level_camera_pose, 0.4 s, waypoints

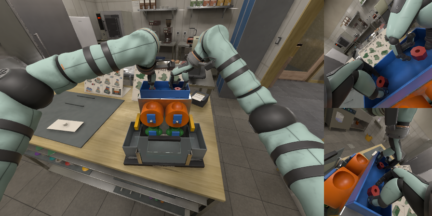R 65 228 416, 0 100 0, -97 0 25, 19, tips 12 17 104, 13 62 105, 6 36 61. L -45 230 421, 0 100 -1, 9 -1 -100, 18, tips 13 -18 105, 13 -61 105, 5 -36 61. Base. Camera 553, 0 63 78, 100 0 0
R516557354500600500403500525019t500500500i500500500m500500500 L489558355500600499509499400018t500500500i500500500m500500500 B500500500

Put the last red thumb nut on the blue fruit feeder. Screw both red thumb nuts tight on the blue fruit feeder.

R516557354500600500401500484019t500499500i500500499m500501501 L489557355500600500549500413019m500500501
